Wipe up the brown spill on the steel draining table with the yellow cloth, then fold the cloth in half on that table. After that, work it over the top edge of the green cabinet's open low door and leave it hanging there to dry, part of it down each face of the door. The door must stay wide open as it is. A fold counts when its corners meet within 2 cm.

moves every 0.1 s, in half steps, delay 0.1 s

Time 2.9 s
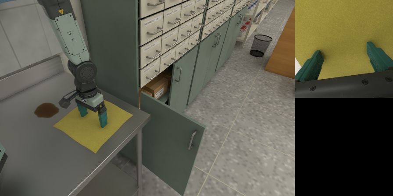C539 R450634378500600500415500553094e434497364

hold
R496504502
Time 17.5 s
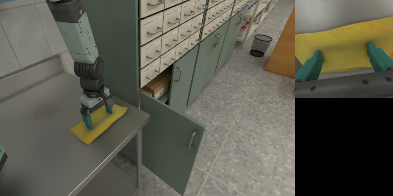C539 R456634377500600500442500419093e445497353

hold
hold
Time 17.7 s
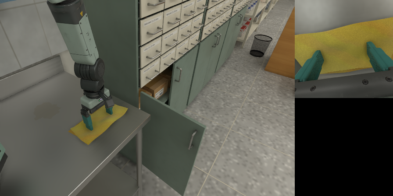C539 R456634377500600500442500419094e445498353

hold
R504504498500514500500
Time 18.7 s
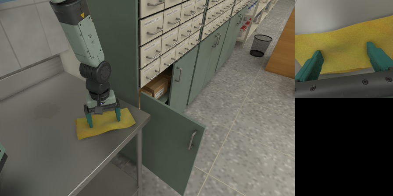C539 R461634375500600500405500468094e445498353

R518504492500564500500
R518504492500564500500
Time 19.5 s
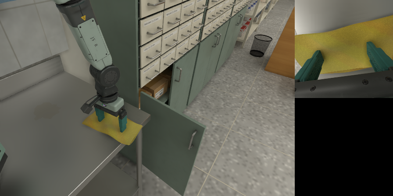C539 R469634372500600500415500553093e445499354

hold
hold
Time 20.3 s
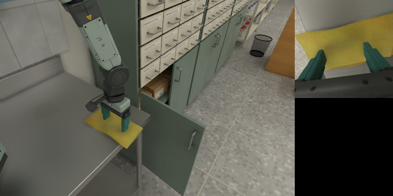C539 R474630368489599507419487558074e450497345

R555492467538502551487
R558492463539502553500
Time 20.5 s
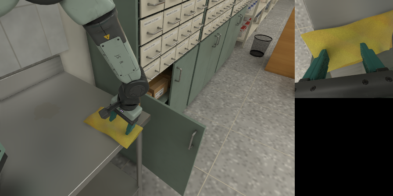C539 R478629366476596516422471556068e460503330

R556492464539500553489
R553498468538500551500
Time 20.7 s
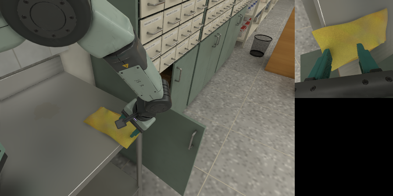C539 R485628362455584531432445549048e467512317

R545506473534502546500
R525524482524500535500
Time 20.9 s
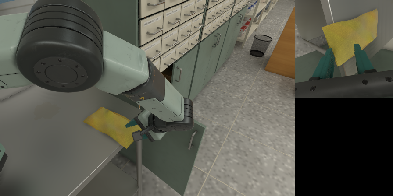C539 R491628358442570541443428541044e472526309

R501538497513500520500
R482538513506500508500
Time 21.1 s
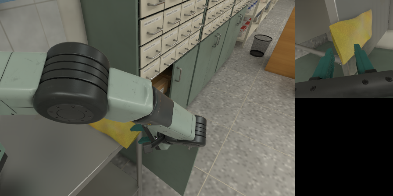C539 R493630357434560546452420535044e473541306

R471528519503500501497
R470514522500500500497
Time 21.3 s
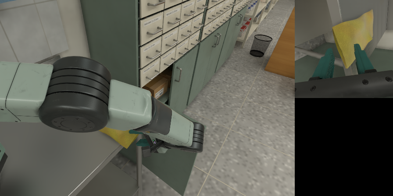C539 R491634358433557547453418534044e472547307

R477502517500500500491
R489492509
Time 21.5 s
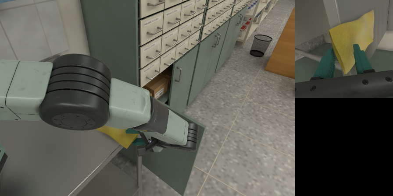C539 R487635360433558547453418534035e472546307

R497486503500500500483
R504486498
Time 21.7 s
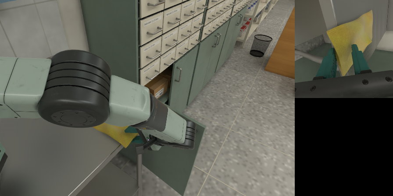C539 R487635361433558547453418534034e473545308

R507490495500500500490
R509496491500500500491
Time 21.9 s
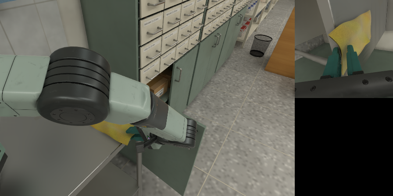C539 R487633361433558547453418534017e473543307

R509500491500500500495
R507500495
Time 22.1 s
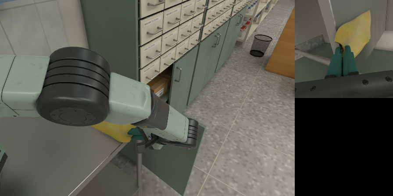C539 R488633360433558547453418534003e473543307

R504496498
hold
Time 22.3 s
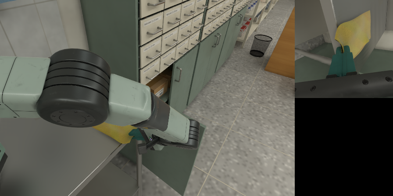C539 R489633359433558547453418534003e473544307

hold
hold
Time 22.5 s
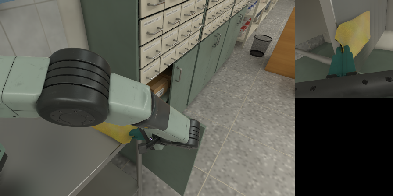C539 R489632359433558547453418534003e473543307

R500474504491506491500
R498446510483510481500
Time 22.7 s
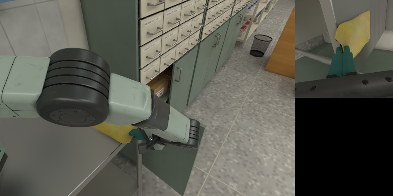C539 R489632360434558547453419534003e473543307

R499412513475516469500
R501396517471520465500
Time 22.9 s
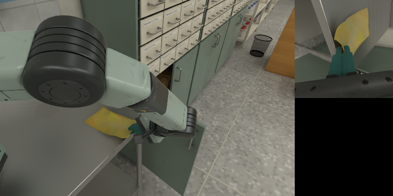C539 R488625361441567546448426542003e472532307

R516388526470530467500
R527394536473538475500
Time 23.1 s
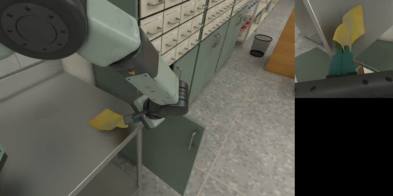C539 R489616362451576543444435551003e469513308

R542402545480548485500
R552410553488554492500
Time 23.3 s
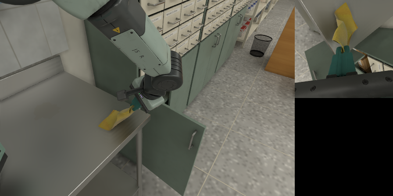C539 R492603367468586541448448568003e462498312

R564420566491560495500
R569438572494560496500
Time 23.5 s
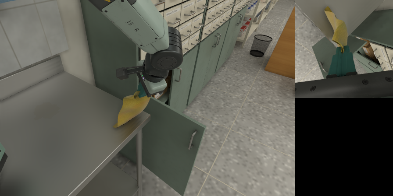C539 R497595371476587542458451577003e457490316

R577460584502560495500
R582482591513558494500
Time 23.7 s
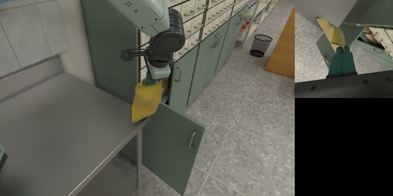C539 R506587381489589545480454587003e454488321

R584508596522556495500
R587524597525554493500
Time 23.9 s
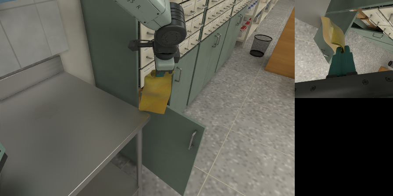C539 R514586391501586550497450586003e454490326

R584536596525552493500
R587542597525550491500
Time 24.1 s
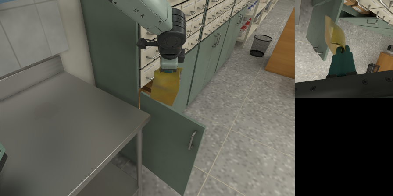C539 R521588398510583555508444583003e456495330

R582542591525546491500
R573538581523542492500
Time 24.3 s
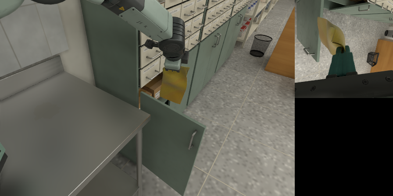C539 R532593410525576560523436573003e459504335

R566534569521538493500
R557528560517534495500
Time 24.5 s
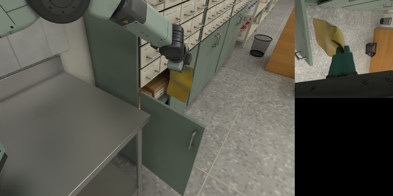C539 R538596417533572561530431566003e460513341

R547524547514528496500
R535520539511520495500
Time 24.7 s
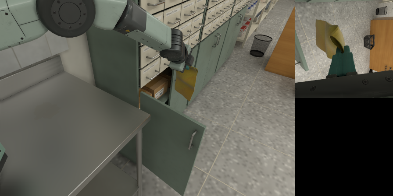C539 R545599425543567560538426555003e459522346

R527516525507514497500
R516510517505510498500
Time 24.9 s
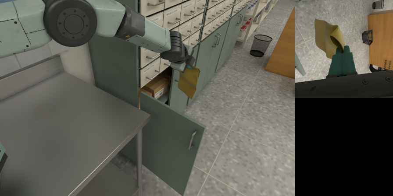C539 R548601428548564560540424550003e458529350

R509504509
hold
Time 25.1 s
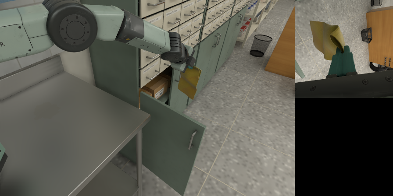C539 R549601429549564559541423549003e457533352

hold
hold
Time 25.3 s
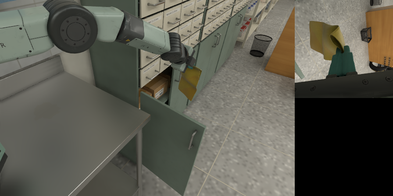C539 R550602430550563559541422548003e457534353

hold
hold
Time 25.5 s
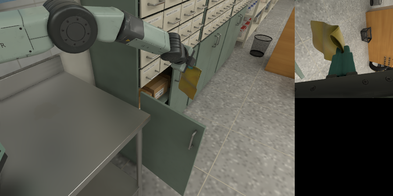C539 R550602430550563559541422548003e457534353

hold
hold
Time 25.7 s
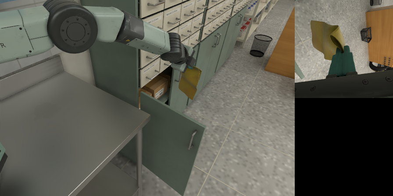C539 R550602430550563559541422548003e457534353

hold
hold
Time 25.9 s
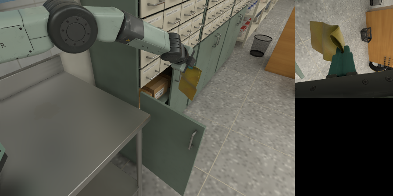C539 R550602430550563559541422548003e457534353

hold
hold
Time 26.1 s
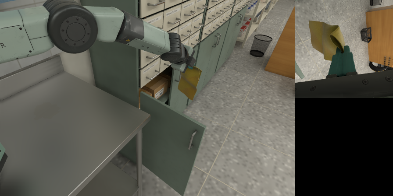C539 R550602430550563559541422548003e457534353

hold
hold
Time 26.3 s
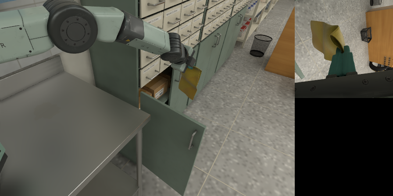C539 R550602430550563559541422548003e457534353

hold
hold
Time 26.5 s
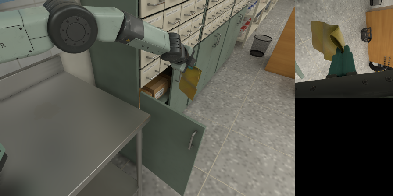C539 R550602430550563559541422548003e457534353

hold
hold
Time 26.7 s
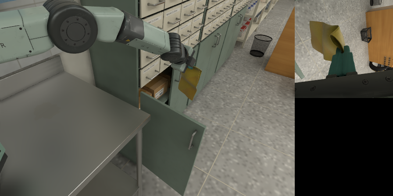C539 R550602430550563559541422548003e457534353

hold
R498522496502502499500
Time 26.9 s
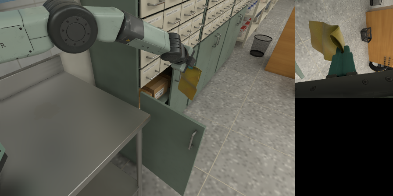C539 R550602430550563559541422548003e457534353

R495544493
R493564490501500497500
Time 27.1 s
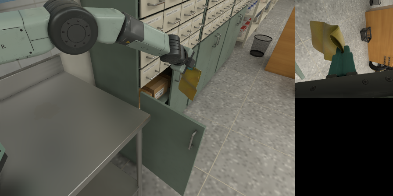C539 R549605429551563559541422547003e458534352

R494566492503500497500
R493572490503500497500
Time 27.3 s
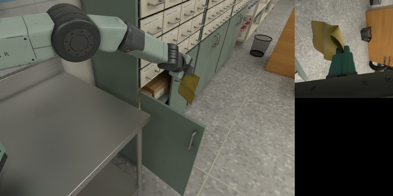C539 R549609429551562559541422547003e459538351

R491570491503500497500
R494564492503500497500
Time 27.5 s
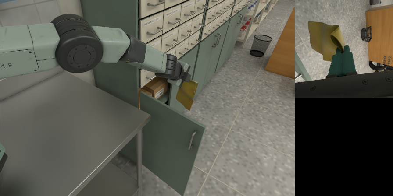C539 R548619427552561560539421546003e460543349

R494562492
R491560489500500500500
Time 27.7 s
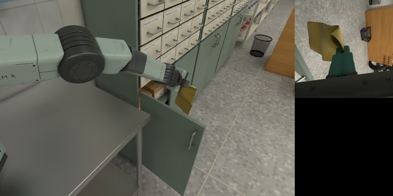C539 R547625426553560561539420545003e461549346

R486554484497500503500
R482552479492500508500
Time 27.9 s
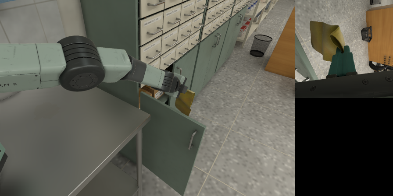C539 R546630426553560560539420546003e461554345

R477544477489500509500
R473534473482500514500
